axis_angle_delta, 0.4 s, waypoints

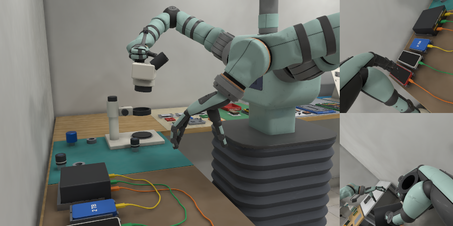R 396 -83 417, -48 87 -8, 88 47 -10, 3, tips 2 11 102, 14 28 68, 4 25 63. L 395 362 254, 1 0 -100, -94 34 -1, 81, tips 13 10 103, 18 -89 104, 3 -90 105. Base. Camera 632 945 464, -28 -93 -23, -96 29 -1

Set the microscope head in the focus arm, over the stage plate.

right position: -5.1 -0.8 0.2; rotation: -0.05 0.00 1.00 14.7; gripper: 0.4; thumb: 0.1 0.0 0.0; index: 0.0 0.0 -0.2; middle: 0.1 0.2 -0.6
left position: 0.0 0.0 0.0; rotation: 0.01 0.45 0.89 0.7
base: 0.0 0.0 0.0
